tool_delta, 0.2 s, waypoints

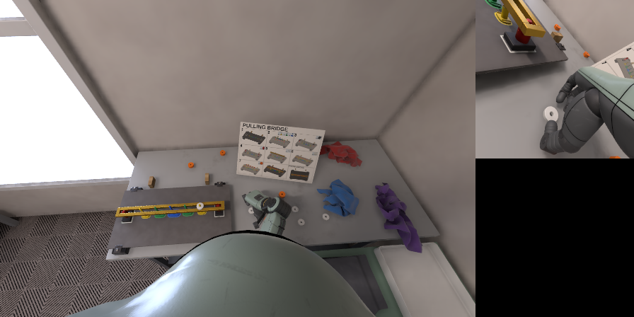R 72 935 390, 0 100 0, -56 0 83, 25, tips 22 25 129, 22 87 131, 8 52 89, -13 48 80. Base. Head 10 53. Camera 948, 0 80 61, 100 0 0

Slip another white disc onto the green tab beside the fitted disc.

R500500514500500500499t500500500i500500500m500500500r500500500 E499500
